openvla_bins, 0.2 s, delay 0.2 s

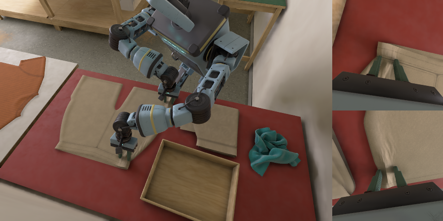R 16 -54 996, 0 53 85, -96 -23 14, 33. L -198 221 823, -11 82 56, -96 -23 15, 34. Base. Camera 833, 0 -53 -85

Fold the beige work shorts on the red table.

127 127 128 127 128 128 57 126 127 128 128 128 128 58 128 128 128
